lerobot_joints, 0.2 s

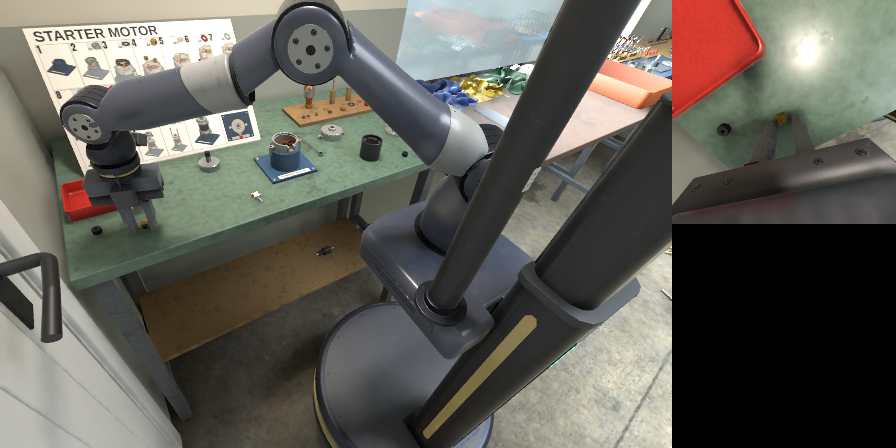R joints -62 65 42 0 73 75, 351 557 868, -1 -1 -100, -22 -98 1, 24. Torso joints 482. Base. Camera -227 519 1353, 59 -43 -69, -51 -85 9
{"j1.pos": -62.3, "j2.pos": 64.7, "j3.pos": 42.3, "j4.pos": 0.2, "j5.pos": 73.4, "j6.pos": 74.7, "grip.pos": 22, "t1.pos": 481.8, "forward.pos": 0.0, "left.pos": 0.0, "turn_left.pos": 0.0}

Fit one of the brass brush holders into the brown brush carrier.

{"j1.pos": -62.2, "j2.pos": 64.4, "j3.pos": 42.9, "j4.pos": 0.5, "j5.pos": 72.8, "j6.pos": 74.5, "grip.pos": 6, "t1.pos": 481.8, "forward.pos": 0.0, "left.pos": 0.0, "turn_left.pos": 0.0}
